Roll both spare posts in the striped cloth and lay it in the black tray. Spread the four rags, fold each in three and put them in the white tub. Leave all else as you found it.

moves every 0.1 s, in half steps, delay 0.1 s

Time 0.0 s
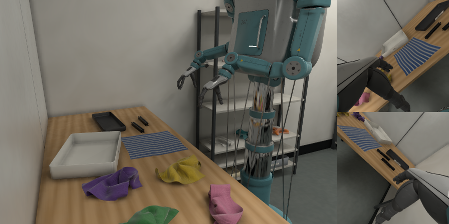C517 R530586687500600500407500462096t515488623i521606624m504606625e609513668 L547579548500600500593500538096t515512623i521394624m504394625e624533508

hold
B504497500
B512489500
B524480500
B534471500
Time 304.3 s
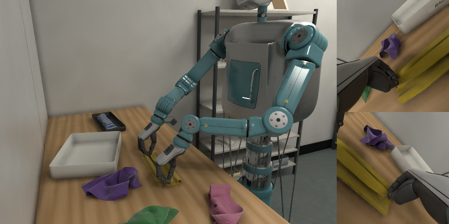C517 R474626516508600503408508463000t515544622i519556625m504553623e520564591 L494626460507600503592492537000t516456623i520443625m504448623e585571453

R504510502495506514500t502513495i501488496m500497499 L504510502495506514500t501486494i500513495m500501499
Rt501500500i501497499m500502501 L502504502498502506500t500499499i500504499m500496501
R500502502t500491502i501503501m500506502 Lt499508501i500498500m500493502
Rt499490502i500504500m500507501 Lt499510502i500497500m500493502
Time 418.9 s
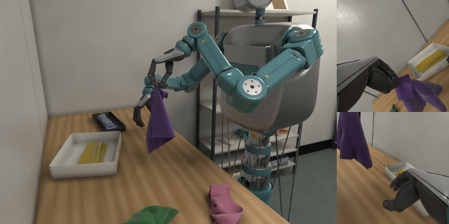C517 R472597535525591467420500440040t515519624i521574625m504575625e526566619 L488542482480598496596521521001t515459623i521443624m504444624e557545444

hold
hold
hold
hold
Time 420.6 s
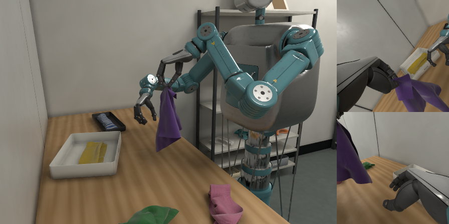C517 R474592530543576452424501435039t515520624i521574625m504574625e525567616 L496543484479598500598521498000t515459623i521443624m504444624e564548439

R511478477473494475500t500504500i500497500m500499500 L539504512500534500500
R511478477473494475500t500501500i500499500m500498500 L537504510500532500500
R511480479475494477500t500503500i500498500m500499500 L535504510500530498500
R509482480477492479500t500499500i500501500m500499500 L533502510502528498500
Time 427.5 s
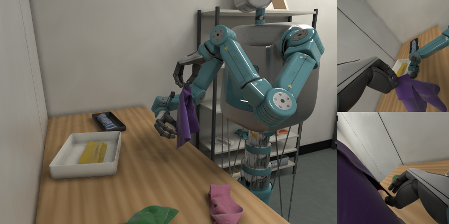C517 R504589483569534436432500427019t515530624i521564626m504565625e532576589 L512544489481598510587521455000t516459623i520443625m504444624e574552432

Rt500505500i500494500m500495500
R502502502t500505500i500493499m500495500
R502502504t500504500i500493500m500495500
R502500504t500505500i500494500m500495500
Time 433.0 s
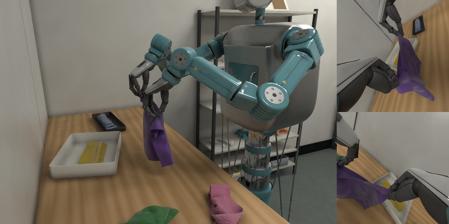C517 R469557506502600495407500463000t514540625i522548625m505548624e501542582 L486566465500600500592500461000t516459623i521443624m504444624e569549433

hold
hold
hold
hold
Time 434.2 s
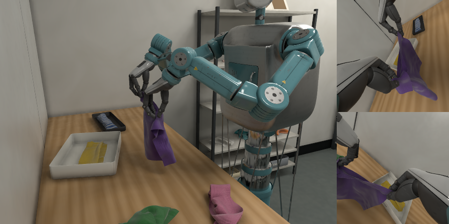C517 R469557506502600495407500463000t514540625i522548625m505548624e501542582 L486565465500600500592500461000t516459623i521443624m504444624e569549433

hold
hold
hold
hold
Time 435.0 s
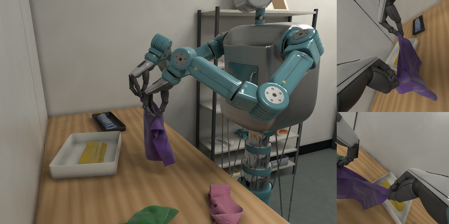C517 R469557506502600495407500463000t514540625i522548625m505548624e501542582 L486566465500600500592500461000t516459623i521443624m504444624e569549433

hold
hold
hold
hold
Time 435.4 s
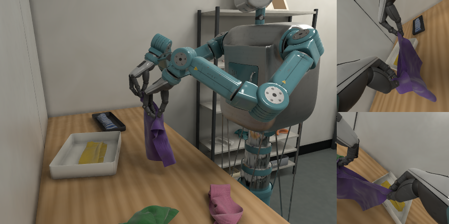C517 R469557506502600495407500463000t514540625i522548625m505548624e501542582 L486566465500600500592500461000t516459623i521443624m504444624e569549433

hold
hold
R502498502 L502502500502498498500
R510490501500500502500 L506508506506496498500
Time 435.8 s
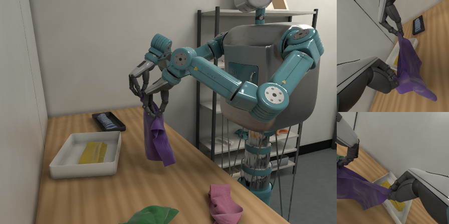C517 R469557506502600495407500463000t514540625i522548625m505548624e501542582 L486566465500600500592500461000t516459623i521443624m504444624e569549433

R522482503500500504500 L513518513512494495500
R532474502502500506500 L519524519516494493500
R536470502502500508500 L519524525518492493500
R538470500502500508500 L520526529520492493500
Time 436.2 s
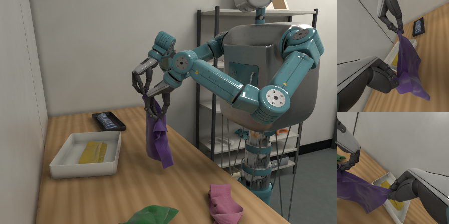C517 R473554506499600496407498463000t514540625i522548625m505548624e501541581 L489568468503600507593500464000t516459623i521443624m504444624e570551434

R540470500502498508500 L518526533522490493500
R540472500500496508500e494486496 L516526535524490493500
R538472502498492508500e490480507 L516526535526490493500
R534476502496492506500e489474513 L512524537528492493500
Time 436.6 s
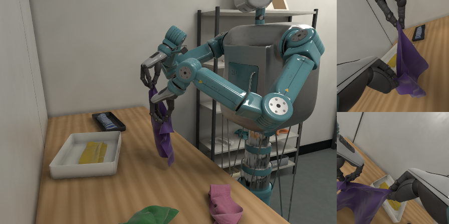C517 R479548506494600497408493462000t514540625i522548625m505548624e501539580 L492573474506598520595500470000t516459623i521443624m504444624e574557436

R532478502496490504500e489470515 L510520538528492493500
R528482503498492504500e489472513 L508518534524492493500
R522484503498494504500e492480506 L506516530520494493500
R512488501e496490502 L503510518t501486494i500511496m500504498
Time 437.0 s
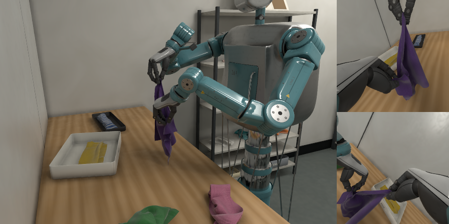C517 R487543507489599494411487456000t514540625i522548625m505548624e498534582 L495577484510591541597500476000t516459623i521443624m504444624e577563440

Re498496500 Lt500498499i500503499m500499500
L500502500500500500500t499507501i500497501m500496501
L500502498t499508502i500496501
L500502498t500508502i500496501m500497501
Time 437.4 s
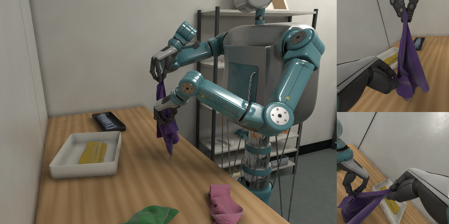C517 R489542507488599494412486455000t514540625i522548625m505548624e498533583 L495578486511588546597500478003t515461623i521443625m504442625e578565441

Lt500506501i500496500m500497500
Lt500507500i500494500m500494500
hold
hold
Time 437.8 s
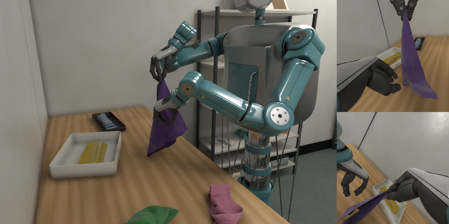C517 R489541507488599494412486455000t514540625i522548625m505548624e498532583 L495579486511588546597500478017t515469625i521437625m504438625e578565441

hold
hold
Lt500502500i500498500m500497500
Lt500505500i500495500m500495500
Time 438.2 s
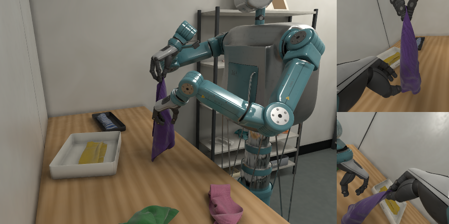C517 R489542507488599494412486455000t514540625i522548625m505548624e498532582 L495579486511588546597500478024t515473624i521434625m504434625e578565441

Lm500495500
hold
hold
hold
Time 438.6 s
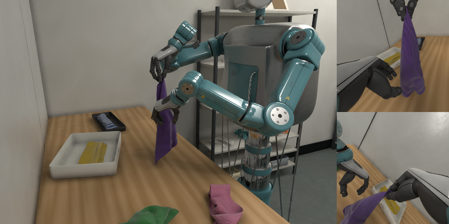C517 R489542507488599494412486455000t514540625i522548625m505548624e498532582 L495579486511588546597500478032t515477624i521430625m504429625e578565441

L500498498i500499500
L499488490
L501478480m500499500
L501472474
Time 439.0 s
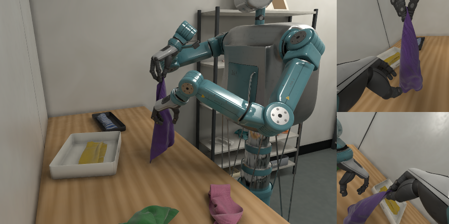C517 R489542507488599494412486455000t514540625i522548625m505548624e498532583 L495578485511588546597500478034t515478624i521428625m504429625e578564441

L503474472
L504482470506498500500
L506492470512494499500
L510502469522490499500
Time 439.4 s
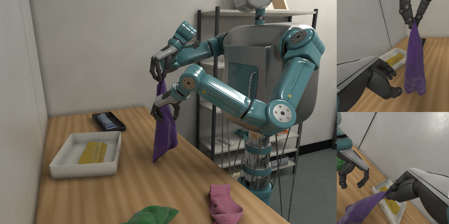C517 R489542507488599494412486455000t514540625i522548625m505548624e498532583 L496573480510588547598500478035t515478624i521428625m504428625e578562437

L512508469528486499500
L512516469534484498500
L513520471534482498500
L513526473534484498500
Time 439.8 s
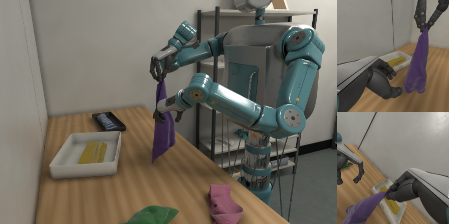C517 R489542507488599494412486455000t514540625i522548625m505548624e498532583 L498574474506577563599502487035t515478624i521428625m504428625e585566436

L513532475534484498500
L513538477532484498500
L513544479530484498500
L511548481530486498500
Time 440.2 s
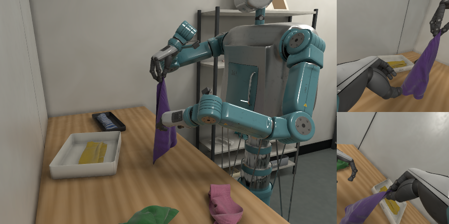C517 R489542507488599494412486455000t514540625i522548625m505548624e498532583 L500579469498560580600503500035t515478624i521428625m504428625e594571439

L509550485528488499500
L507550490524488499500
L508546492520490499500
L506530496512494499500
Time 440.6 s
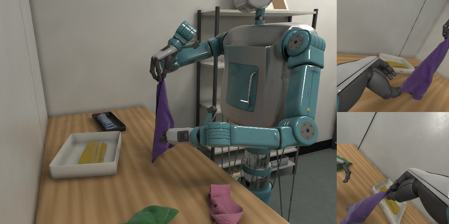C517 R489542507488599494412486455000t514540625i522548625m505548624e498532583 L502589466491543590600501510035t515478624i521428625m504428625e599576444

L502512498
hold
hold
hold
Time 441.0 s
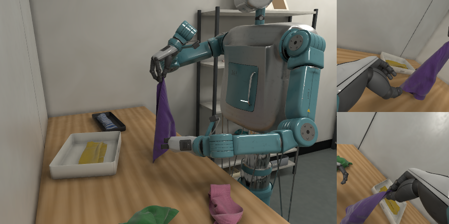C517 R489542507488599494412486455000t514540625i522548625m505548624e498532583 L502592466488538592599500513035t515478624i521428625m504428625e600577446

hold
hold
hold
hold
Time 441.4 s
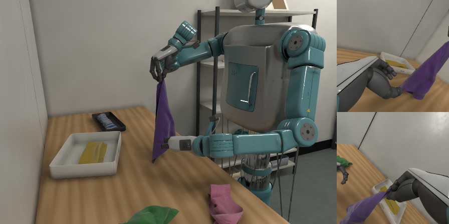C517 R489542507488599494412486455000t514540625i522548625m505548624e498532582 L502592466489538592599500512035t515478624i521428625m504428625e600577446

hold
hold
hold
hold
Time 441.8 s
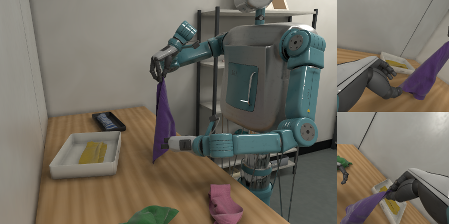C517 R489542507488599494412486455000t514540625i522548625m505548624e498532582 L502592466489538592599500512035t515478624i521428625m504428625e600577446

hold
hold
hold
hold
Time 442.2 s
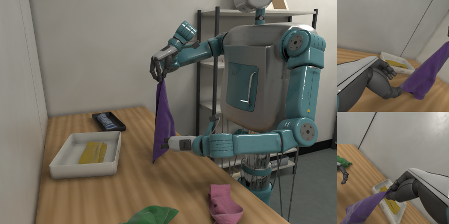C517 R489542507488599494412486455000t514540625i522548625m505548624e498532583 L502592466489538592599500512035t515478624i521428625m504428625e600577446

hold
hold
R502500500500490500500e497490514 L496500502500502500500
R504500500500482500500e492480530 L492500504500504500500
R506500502500478500500 L490498507500504500500
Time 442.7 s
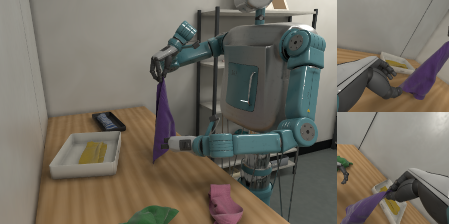C517 R489542507488599493413486453000t514540625i522548625m505548624e498532583 L502592466489538592599500512035t515478624i521428625m504428625e600577446

R506502502502476500500 L490500509500506500500
R506502502502472500500 L490498507500506500500
R506502502500470500500 L488498507500506500500
R506502504500470500500 L488498507500506500500
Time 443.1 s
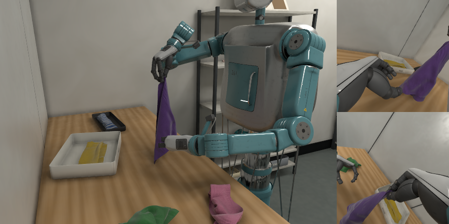C517 R490542507489599492422487438000t513541625i522547625m505549624e497530589 L500592467493538592600500508035t515478624i521428625m504428625e596576446

R506502504500468500500 L488498509500506500500
R506502502500468500500 L488498509500508500500
R508502502502466500500 L486498509500508500500
R508502502502466498500 L484498509500508500500
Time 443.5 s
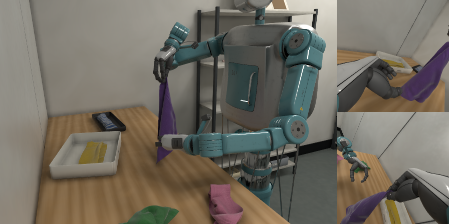C517 R492542507491599490438487422000t513541625i522547625m505549624e497532595 L498592469497538593600500503035t515478624i521428625m504428625e592575446

R508502502500464498500 L484498509500508500500
R506502502500464500500 L486498509500508500500
R506500502502464500500 L487498511500508500500
R508502502502462500500 L485498511500508500500
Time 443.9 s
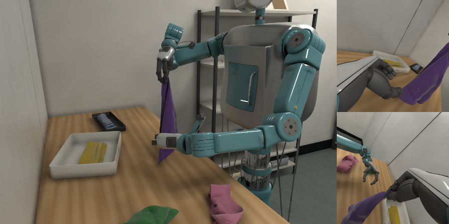C517 R493543507494599489457488411000t513541625i521547624m505550625e498532599 L495591470502538593600500498035t515478624i521428625m504428625e586572446

R508502502500462500500 L484500509500508500500
R508502502500462500500 L484498509500508500500
R508502502502462498500 L487498511500508500500
R508502502502462498500 L485498511500508500500
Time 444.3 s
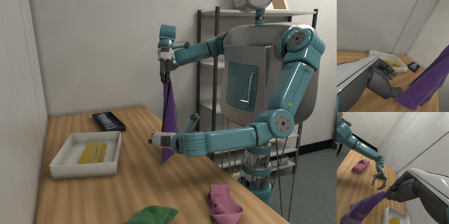C517 R495543508497599489486488402000t512541625i521546624m505550625e498533600 L492591473508537592600500491035t515478624i521428625m504428625e580570447

R508502502502462500500 L484498509498508500500
R508502502500464500500 L484498509498508500500
R508500502500464500500 L486500509500506500500
R508502502502464500500 L486500509500506500500
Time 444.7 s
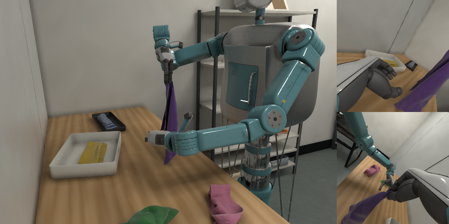C517 R497543508500599489512489401000t512541625i521546624m505550625e498533599 L489590475514538592599500485035t515478624i521428625m504428625e574566448

R508502502502466500500 L486498509500508500500
R508502502502466500500 L486498509500508500500
R506500502502468500500 L486498509500506500500
R506500502502470500500 L488498509500506500500
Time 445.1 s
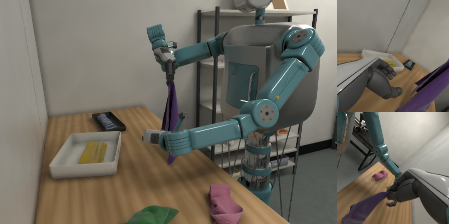C517 R498544508503599490534490406000t512541625i521546624m505551625e498533595 L487590477518537591598500481035t515478624i521428625m504428625e568561449

R506502502502470500500 L488498509500506500500
R506502500500472500500 L488498507500506500500
R506502500500474500500 L488498507500506500500
R506500502500476500500e497490486 L490500507498506500500
